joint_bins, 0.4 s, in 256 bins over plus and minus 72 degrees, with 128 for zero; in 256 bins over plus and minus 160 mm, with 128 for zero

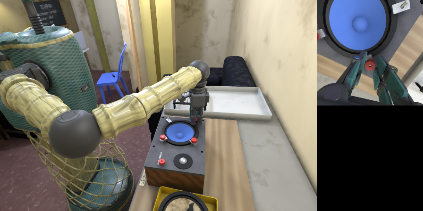R joints 93 28 88 93 -88 -89 -131, 780 -10 1033, 0 0 -100, -28 96 0, 26. Torso joints 706. Base. Camera 854 -664 1551, -30 78 -56, 95 31 -8

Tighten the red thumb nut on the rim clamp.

127 128 129 128 128 127 124 60 128 128 128 128
